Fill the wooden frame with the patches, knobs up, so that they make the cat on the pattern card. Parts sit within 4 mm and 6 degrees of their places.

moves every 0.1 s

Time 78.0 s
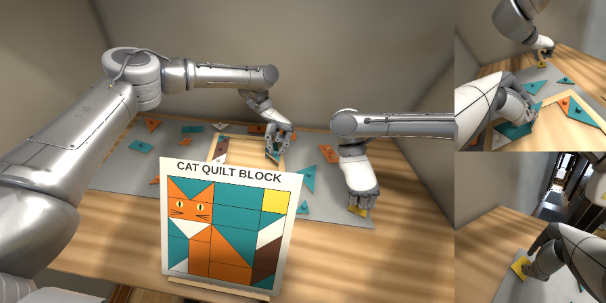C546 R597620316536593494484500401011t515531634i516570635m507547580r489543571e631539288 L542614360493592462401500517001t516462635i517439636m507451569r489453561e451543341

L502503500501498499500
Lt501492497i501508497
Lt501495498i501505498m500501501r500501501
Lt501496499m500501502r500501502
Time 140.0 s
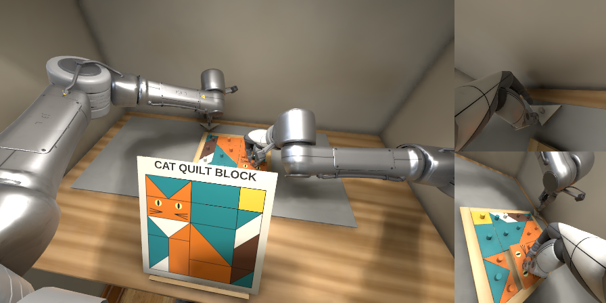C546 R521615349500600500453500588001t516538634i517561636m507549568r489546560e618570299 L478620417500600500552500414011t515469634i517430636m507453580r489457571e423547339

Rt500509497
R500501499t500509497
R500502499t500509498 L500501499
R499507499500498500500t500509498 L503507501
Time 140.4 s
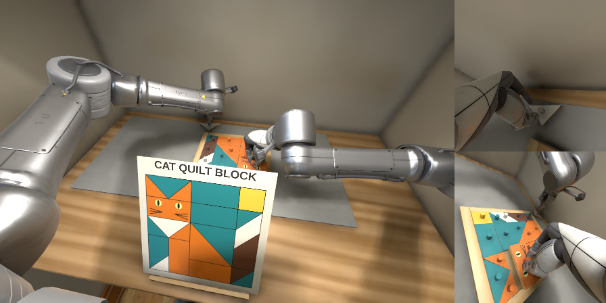C546 R521615349500600500453500588001t516538634i517561636m507549568r489546560e618570299 L478620417500600500552500415011t515469634i517430636m507453580r489457571e423547339

R499513498501495500500t500510497 L506514503t500499500i500502500
R500515498t500510497 L505515502t501496500i500506500
R500514499t500510497 L503512500t501496500
R499510499t500509497 L500508498t501496500i501506500
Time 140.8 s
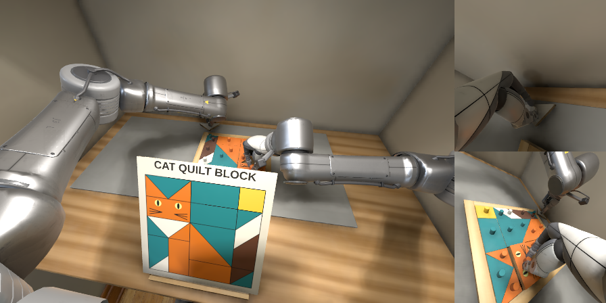C546 R521620349500600501450499586001t516538634i517561636m507549568r489546560e618573298 L480625418500600500552500415005t516465634i517435636m507453580r489457571e426551339

R499508498t500509497 L499505498t501496500i501506500
Rt500509497 Lt501496500i501506500
Rt500509497 Lt500499500i500503499
Rt500509498 Lt500495498i501507497m500500498r500500499
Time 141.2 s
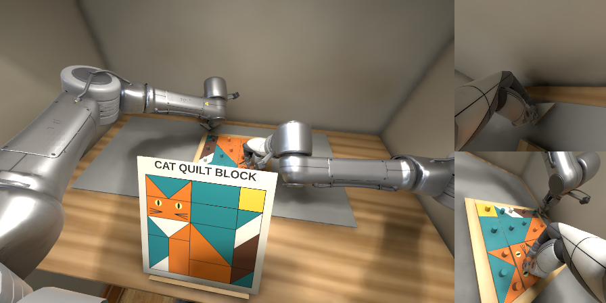C546 R521622349500600501450499586001t516538634i517561636m507549568r489546560e618575297 L480627418500600500552500414002t516464635i517438636m507453580r489457571e426552339

Rt500509498 L500501499t500492497i501509496m500500496r500500497
Rt500510497 Lt501491497
R500501499t500510497 Lt501491498m500500497r500500497
R501502498t499510497 L500500499t500491498m500500497r500500497
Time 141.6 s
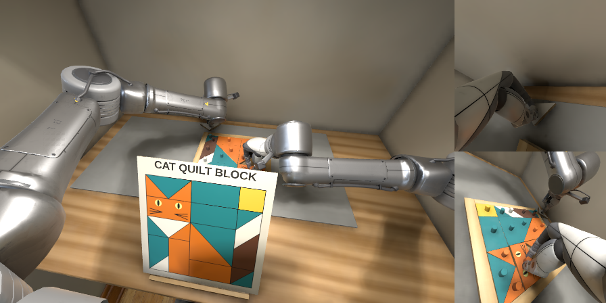C546 R521623349500600501450499586001t516538634i517561636m507549568r489546560e618575297 L480627418500600500552500414001t516463634i517439635m507453576r489457567e426552339

Rt499509497 Lt500491498m500500497r500500497
R500501498t499508498i501492497 Lt500491498m500500497r500500497
R500502498t500503499i501497499 Lt500491497m500500497r500499497
Rt500499500i500501500 L500500499
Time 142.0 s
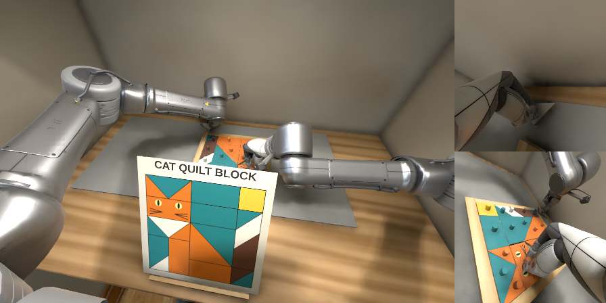C546 R521623348500600501450499586002t516537635i517562636m507549568r489546560e618576297 L480627418500600500552500414000t516462634i517439635m507453572r489456563e426552339

R500502499 L500494499t500492497i501509497m500500497r500499498
Ri500501500 L500486498500501500500
Rt500499500e499499501 L502478495500506500500t500492498m500499497r500499498e495483499
Rt499498500i499503500 L506473491500513500500
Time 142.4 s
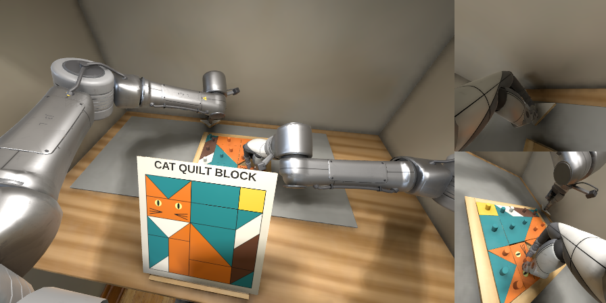C546 R521623348500600501450499586004t516536635i517563636m507549568r489546560e618576297 L481620417500600500546501411001t516463634i517439635m507452569r489455561e424548339

R499494498t499494499i498508499m500500502r500499503 L511475484500524500500t500491498m500499498r500499499
R500486499i499507499m500497505r500499506e501485504 L515481478499534500500
R506478505500505500500t500498500m500500506r500499507 L516490475499539500500t500491498i501508498r500499500
R514472512499511500500i500501500m500498506r500499506 L518497474499541499500t500491497e475492491
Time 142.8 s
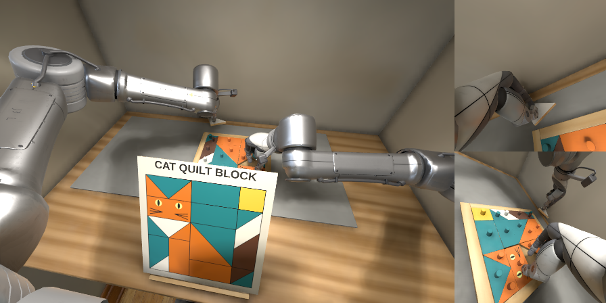C546 R523616350500600500454499589012t515531634i516571635m507547573r489545566e619571298 L487613408499600500497500400001t516462634i517439636m507451568r489454560e414542336

R526465519499515500500m500500507r500499505 L518501474499541499500t500492497e480493492
R536458524500518500500 L518500474500541499500t500492498e484493493
R541455527500519500500i500499500m499501504r500499502 L519500473500541499500t500492498i502510497e490492495
R542456528500519499500 L518500474499540499500t500492498i502509497e497487497
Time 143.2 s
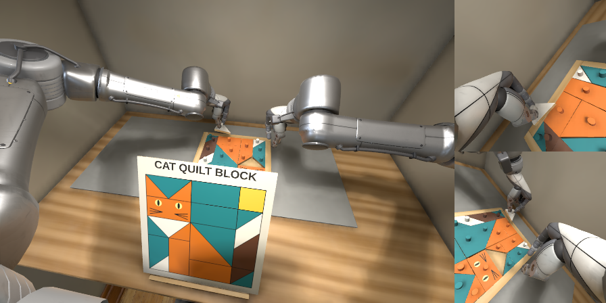C546 R538598361499600500480500598011t515532634i516570635m507547580r489543571e624559297 L495613397499600501440500420001t516463634i518439636m507451567r489453561e406538333

R542458528500519499500 L517501476499538499500t500492497
R540460526500518499500 L516500478499534499500t500491497
R531468520500514499500 L514500480499530499500t500491497
R520479513501509499500 L512501482499527499500t500491498
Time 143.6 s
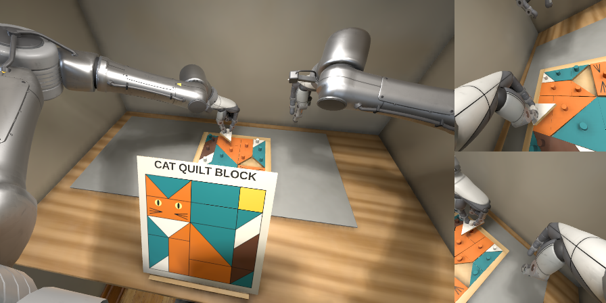C546 R553582371499600499503501600011t515532634i517570635m506547580r489543571e626548295 L501613388500600501409500458001t516463634i518439636m507451567r489453561e408533333

R509490506501505499500 L512501482499527500500t500491498
L513500481499528500500t501491498
L515500478499533500500t501491497
R499501499500500500500 L517501474499538500500t501491497
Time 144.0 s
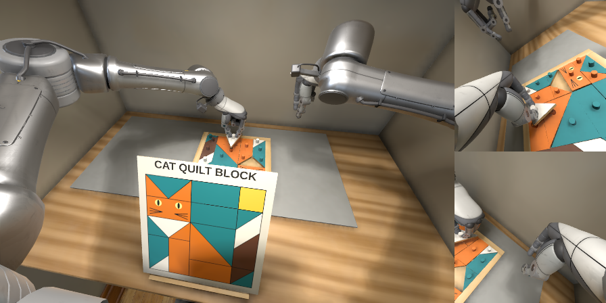C546 R555581372500600500506500600011t515532634i517570635m506547580r489543571e626546295 L507613380499600501400499502001t516462634i518439636m507451567r489453561e411538335

R500501499 L519501472499540500500t501492497e527523511
L519501472499541500500e535519512
L519500472499541500500e539516511
L519501472499541500500e542515510
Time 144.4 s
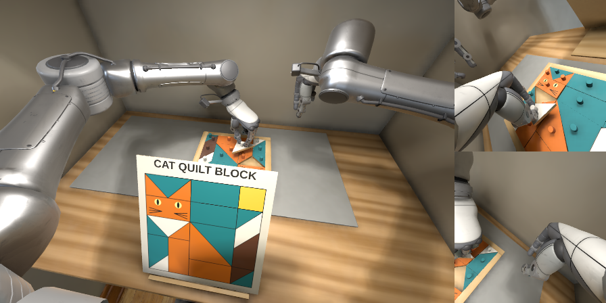C546 R555580372500600500506500600011t515532634i517570635m506547580r489543571e626546295 L515612368500600501419499559001t516463634i518439636m507451567r489453561e423545339

L518500474499540500500e545511509
L517501474499538501500e545509506
L514504479499530501500e539509503
L509507486499520501500e528506502
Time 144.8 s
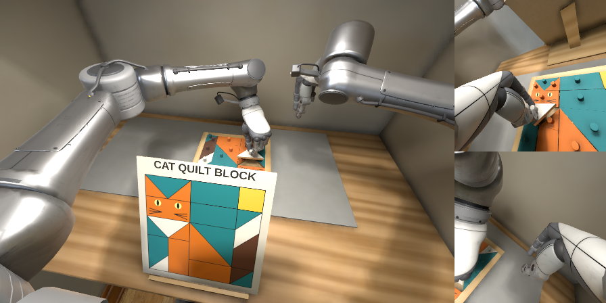C546 R555581372500600500506500600011t515532634i517570635m506547580r489543571e625546295 L521614359500600500457500590001t516463634i518439636m507451567r489453561e438550341

Re499498501 L504507492499510501500
L500503497500503500500
L499500499500501500500
hold
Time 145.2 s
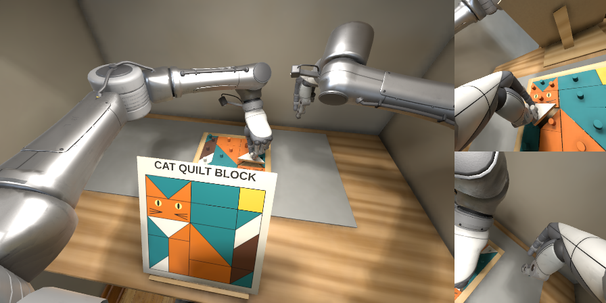C546 R555581372500600500506500600011t515532634i517570635m506547580r489543571e626546295 L522615358500600500463500593001t516463634i518439636m507451567r489453561e442551341

hold
hold
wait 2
R498499499 L498501499
hold
